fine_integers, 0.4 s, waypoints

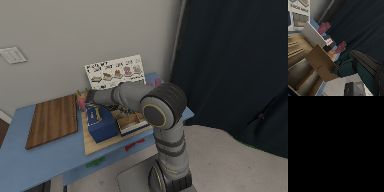R 403 42 995, -1 -10 -100, 2 -100 10, 0, tips 13 35 104, 18 44 105, 3 43 105. Base. Camera 13 124 1512, 64 -30 -71, -42 -91 0
40327,4153,99541,30459,263,-127,0,1334,3497,10409,1769,4428,10470,317,4320,10498,0,0,0

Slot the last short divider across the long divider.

40377,4267,96199,29995,1583,-340,52,1913,7011,8104,1563,2123,9095,492,2819,9545,7,-12,1
